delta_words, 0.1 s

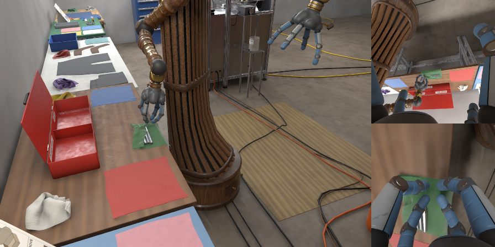R -215 714 1273, -24 97 -9, 88 18 -44, 29, tips 0 -24 179, 24 0 179, 0 24 179, -24 0 179. L 462 358 1216, -34 94 -3, 73 25 -64, 195, tips 0 110 179, 146 0 157, 0 -110 179, -146 0 157. Base. Camera 1599, -2 51 86, 100 3 0

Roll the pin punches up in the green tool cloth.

R right 5 up 6 away 2 tipright 1 open 8t500496500i504500500m500504500r496500500 L right 0t500500500i500500501 B500500500
